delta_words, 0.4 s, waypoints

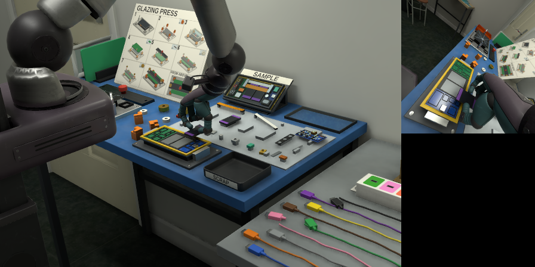R -57 579 1258, -1 100 -3, -67 1 74, 15, tips 17 25 107, 18 66 108, 7 45 63, -10 42 56, -22 41 51. Base. Camera 617, -3 42 91, 100 8 0

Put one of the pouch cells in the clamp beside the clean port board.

R left 39 down 10 near 21 ccw 2 close 15t500505498i501494498m500500500r500501500l500500500 B500500500
